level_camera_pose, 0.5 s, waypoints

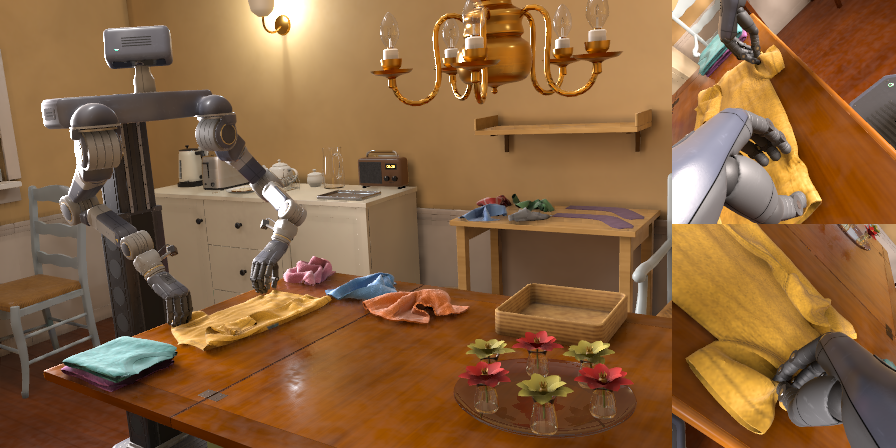R -466 585 1761, 0 100 0, 85 0 -53, 0, tips 16 55 118, 22 61 126, 3 53 123, -12 52 122, -28 53 110. L -250 568 1975, -2 100 -2, 67 3 74, 44, tips 15 -18 124, 21 -76 125, 4 -76 125, -12 -77 122, -28 -79 109. Base. Camera 1362, -1 19 98, 100 7 0
R383646690500600500585500447000t500500500i500500500m500500500r500500500l500500500 L437642744498600498567503574044t500500500i500500500m500500500r500500500l500500500 B500500500

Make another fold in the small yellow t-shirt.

R383647690500600500585500447000t504525483i497472487m502491496 L438642744498600498567503574044t500499500
